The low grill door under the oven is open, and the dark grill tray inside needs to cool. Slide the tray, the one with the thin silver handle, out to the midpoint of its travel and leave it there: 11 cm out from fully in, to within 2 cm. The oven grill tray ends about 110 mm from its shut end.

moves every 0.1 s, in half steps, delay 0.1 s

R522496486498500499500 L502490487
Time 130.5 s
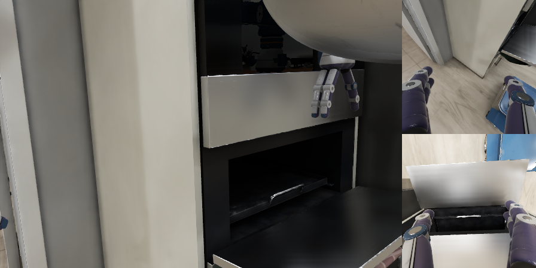C510 R575520439504600496422501438126t500425646i512574647m488574647e644446398 L417537343520560578597498476126t500575645i512426647m488426647e422437248

R516486492
R512506479498500503500
R504516478497500510500 L502490484498500499500
R498530476497502515500
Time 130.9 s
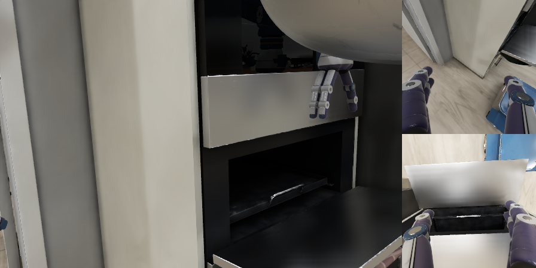C510 R572520439502600496422499438126t500425646i512574647m488574647e642439399 L416538343521560578597497476126t500575645i512426647m488426647e422437248

R487540473496504519500
R475548470496506526500
R467554467497508532500
R465558463497510535500
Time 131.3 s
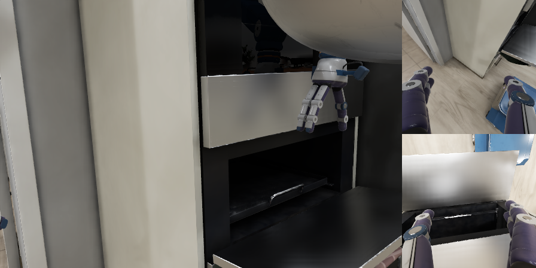C510 R564530436487599494421486440126t500425646i512574647m488574647e640438401 L416537343521560577597497476126t500575645i512426647m488426647e422437248

R466558461498514538500
R465558460498518540500
R470554463499522539500
R480550466502526538500
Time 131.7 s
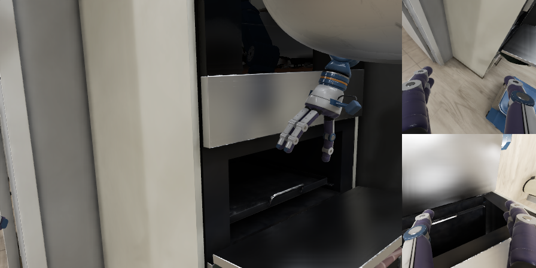C510 R553543431461592496422464449126t500425646i512574647m488574647e638441403 L417537343521560577597497476126t500575645i512426647m488426647e422437248

R489542470503526537500
R500534473504528535500
R511530481510532527500
R519524484513534519500
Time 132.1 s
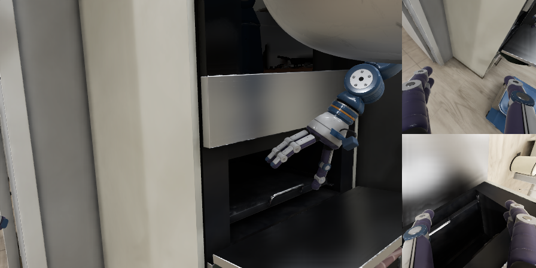C510 R548554429440579507425446463126t500425646i512574647m488574647e632442408 L417537343521560577597497476126t500575645i512426647m488426647e422437248

R527520487514532515500
R529512491511526513500
R526508494509520509500
R524504495508516506500
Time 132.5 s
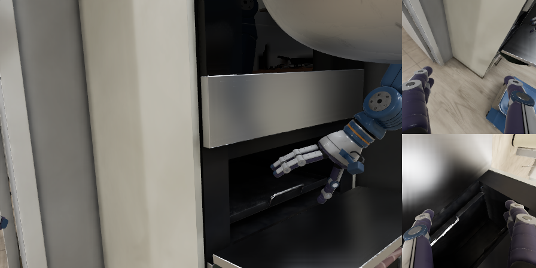C510 R551560429435572526424441474126t500425646i512574647m488574647e630447410 L417537343521560577597497476126t500575645i512426647m488426647e422437248

R520502497505510504500
hold
R511494498500502500500
hold
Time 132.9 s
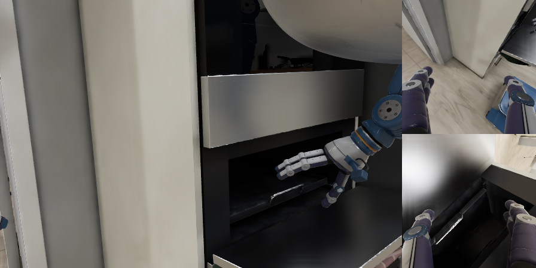C510 R553562429435569532424439477126t500425646i512574647m488574647e628448411 L417537343521560577597497476126t500575645i512426647m488426647e422437248

hold
R507492497
R509492501500502500500t500510500i500490500m500490500
R513492507496508502500t500512500i500488500m500488500
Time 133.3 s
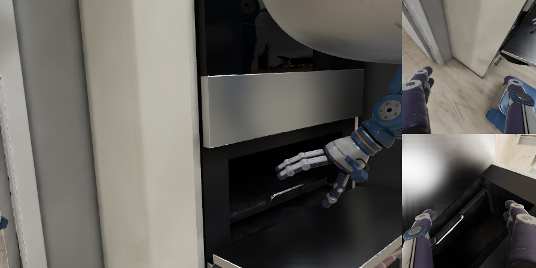C510 R553562429435569532424439477126t500425646i512573647m488573647e628449411 L417537343521560577597497476126t500575645i512426647m488426647e422437248

R518490513494516505500t500511500i500489500m500489500
R522490521491526506500t500508499i500490499m500490499
R523490526488530506500t500506500i500489500m500489500
R523490526487532508500t500506500i500489500m500489500
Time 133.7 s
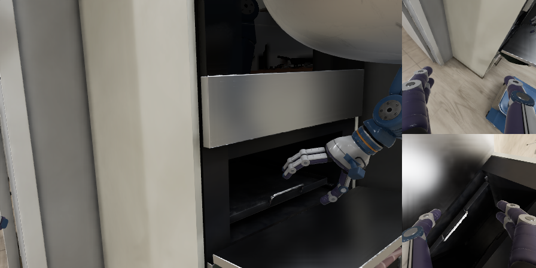C510 R555562432438569537424436491100t500440646i512557647m488557647e629449410 L417537343521560577597497476126t500575645i512426647m488426647e422437248

R521492525487532508500t500506500i500488500m500488500
R519492521486532505500t500507500i500489500m500489500
R518494520486532505500t500508500i500496500m500496500
R516494519487532508500t500509500i500496500m500496500
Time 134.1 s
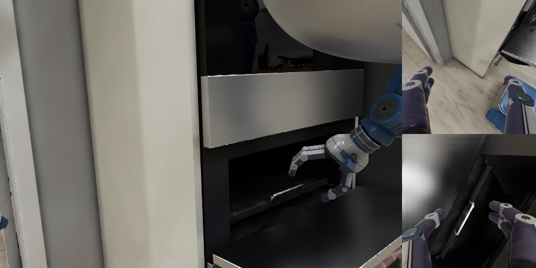C510 R558562438443570544428432514080t500447646i512544647m488544647e629448411 L417537343521560577597497476126t500575645i512426647m488426647e422437248

R514496515487532508500t500509500
R511496513488532506500t500502500i500495500m500495500
R509498511486532505500i500499500m500499500
R507500510485530507500t500501500i500499500m500499500
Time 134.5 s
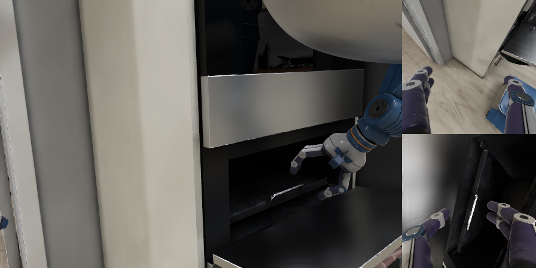C510 R559563442450571550437431536069t500455646i512541647m488541647e623447414 L417537343521560577597497476126t500575645i512426647m488426647e422437248

R506500509487530508500t500512499i500492499m500492499
R503500507488526506500t500503500i500501500m500501500
R502500504492522504500
R503498502493516503500
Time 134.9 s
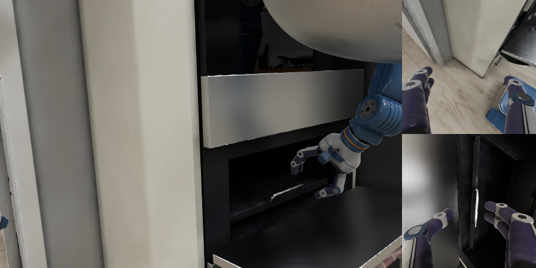C510 R559564444456573552450432554061t500460646i512538647m488538647e615445417 L417537343521560577597497476126t500575645i512426647m488426647e422437248

R503498500496510502500i500502500m500502500
hold
hold
hold
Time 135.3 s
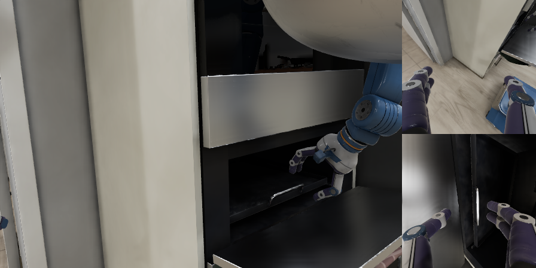C510 R559564445459574553454433558066t500458646i512541647m488541647e610444419 L417537343521560577597497476126t500575645i512426647m488426647e422437248

hold
hold
R508494496
R508492496
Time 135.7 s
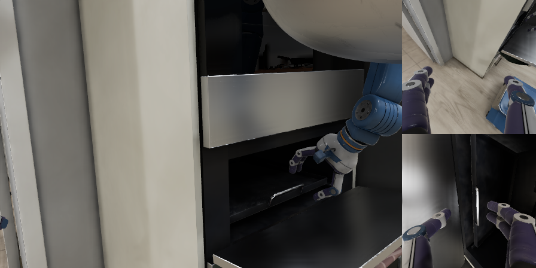C510 R559564445459574553454433558066t500458646i512541647m488541647e610444419 L417537343521560577597497476126t500575645i512426647m488426647e422437248

hold
hold
hold
R508504513t500511500i500489500m500489500
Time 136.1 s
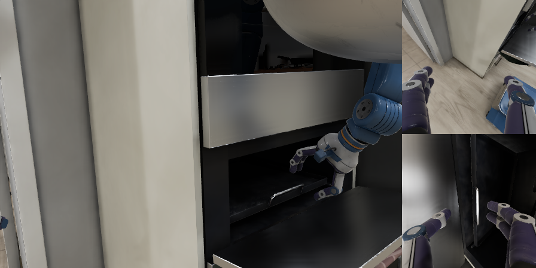C510 R559564444459574553454433558066t500458646i512541647m488541647e612444418 L417537343521560577597497476126t500575645i512426647m488426647e422437248

R506512529t500512500i500488500m500488500
R503520547t500512500i500488500m500488500
R499526556t500513500i500488500m500488500
R494528560498502499500t500512500i500487500m500487500
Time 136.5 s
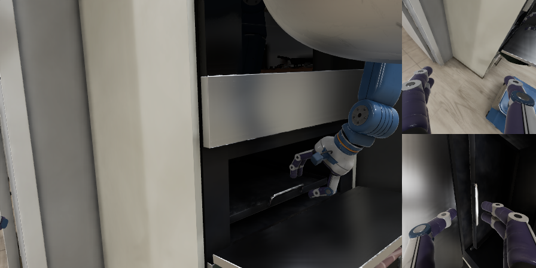C510 R559567451459574553454433558042t500470646i512529647m488529647e606445420 L417537343521560577597497476126t500575645i512426647m488426647e422437248

R486530557t500507498i500494499m500494499
R482528549t500504500i500496500m500496500
R481526540500500500500t500508497i500494498m500494498
R483524530t500515494i500488496m500488496
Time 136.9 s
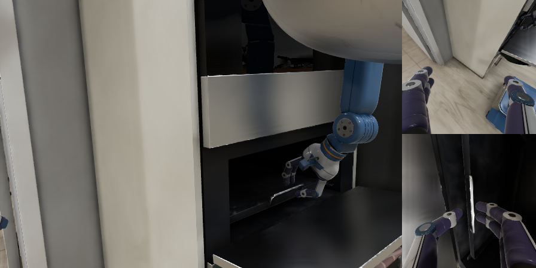C510 R556574463459575553454433559023t500480645i512520647m488520647e592449423 L417537343521560577597497476126t500575645i512426647m488426647e422437248

R486520519t500503499i500498499m500498499
R491516513t500494503i500503502m500503502
R494512508
R499506504t500495502
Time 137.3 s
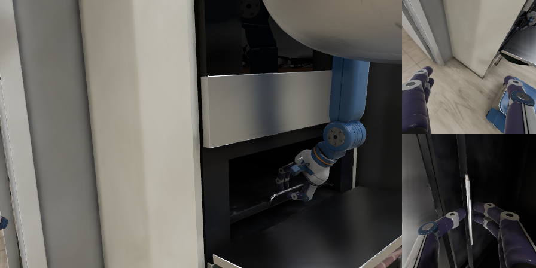C510 R553579468459575553454433559016t500484645i512517646m488517646e583454423 L417537343521560577597497476126t500575645i512426647m488426647e422437248

hold
hold
Rt500505500i500494500m500494500
hold
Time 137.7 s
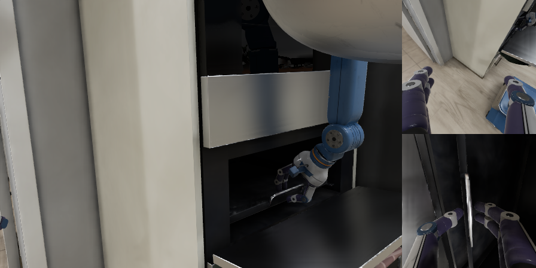C510 R552580468459575553454433559020t500481646i512518647m488518647e582455423 L417537343521560577597497476126t500575645i512426647m488426647e422437248

Rt500505500i500494500m500494500
Rt500505500i500494500m500494500
Rt500505500i500494500m500494500
Rt500505500i500494500m500494500
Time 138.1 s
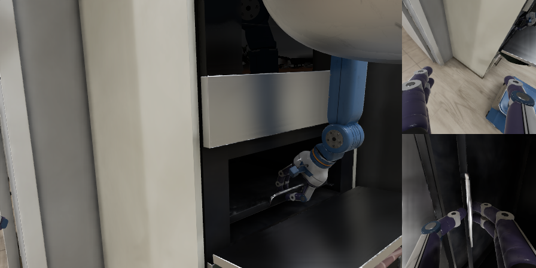C510 R552580468459575553454433559006t500488646i512510647m488510647e582455423 L417537343521560577597497476126t500575645i512426647m488426647e422437248

R504496495t500505500i500495500m500495500
R513496485t500501499i500498499m500498499
R523496472t500507497i500493497m500493497
R537498452t500515492i500487493m500487493
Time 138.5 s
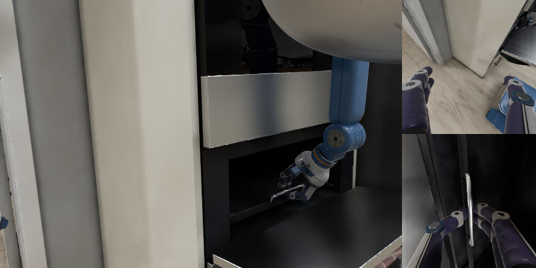C510 R554579467459575553454433559000t500492645i512506647m488507647e583455423 L417537343521560577597497476126t500575645i512426647m488426647e422437248

R548496441t500521488i500481490m500481490
R552496434t500521488i500481490m500481490
R551496436i500483491
R544494446t500519488m500483491
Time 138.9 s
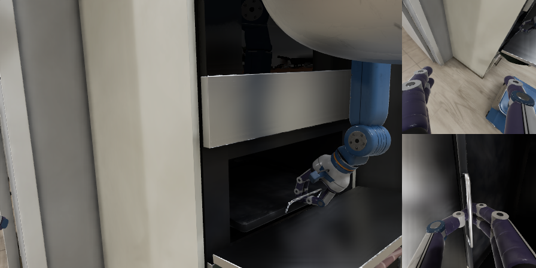C510 R562580456459574553454433559000t500496643i512503645m488503645e592455423 L417537343521560577597497476126t500575645i512426647m488426647e422437248

R536494454
R526494467
R520494475
R512494484
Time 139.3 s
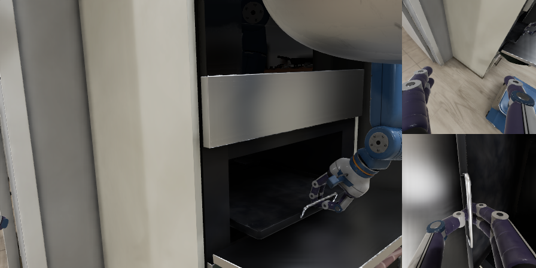C510 R568580448459574553454433559000t500496643i512503645m488503645e600455422 L417537343521560577597497476126t500575645i512426647m488426647e422437248

hold
hold
hold
Rt500510495i500492496m500491496
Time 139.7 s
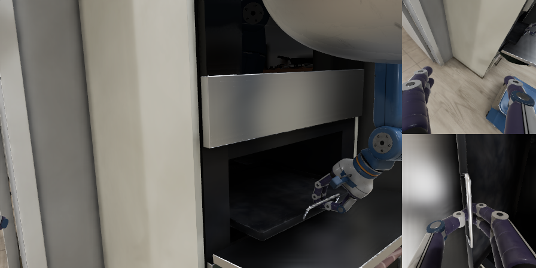C510 R569580447459574553454433559000t500496643i512503645m488503645e602456421 L417537343521560577597497476126t500575645i512426647m488426647e422437248

Rt500501500i500499500m500499500
Rt500498500i500502500m500502500
Rt500496500i500504500m500504500
Rt500489500i500512500m500512500
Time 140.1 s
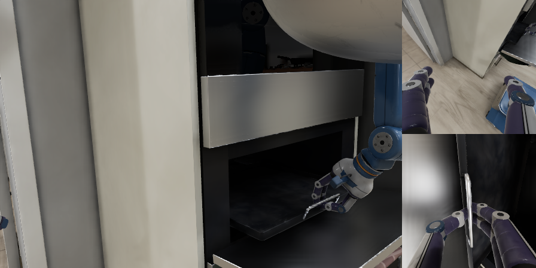C510 R569580447459574553454433559000t500494644i512505646m488505646e602456421 L417537343521560577597497476126t500575645i512426647m488426647e422437248

Rt500486501i500514500m500513500
Rt500491501i500510500m500509500
Ri500504500
R506492495t500490501i500511501m500511501
